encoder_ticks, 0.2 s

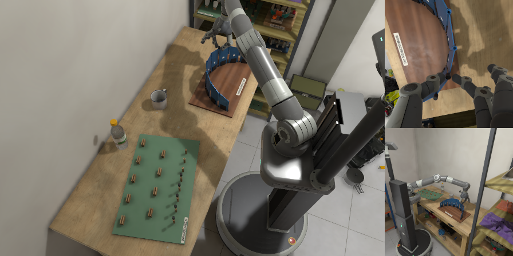R joints 50 65 -38 46 11 99 -82, 413 -643 178, 10 10 -99, 89 -45 5, 15, tips 0 -21 176, 30 96 175, 0 18 178, -30 96 176. Torso joints 860. Base. Camera 361 697 1338, 9 -55 -83, -99 -15 0
2618,2783,1617,2568,2179,3169,1116,15,0,-21,176,30,96,175,0,18,178,-30,96,176,860,0,0,2048

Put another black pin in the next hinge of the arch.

2619,2781,1617,2565,2176,3174,1115,26,0,-25,176,30,116,164,0,24,178,-30,116,164,860,0,0,2048
